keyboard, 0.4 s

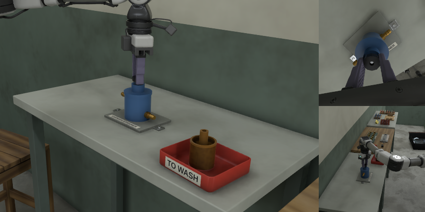R -48 259 944, -1 100 0, 30 1 -95, 29. Camera 1241, 1 34 94, 100 -4 0

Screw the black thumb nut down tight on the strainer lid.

> s1 k1 e46 x29
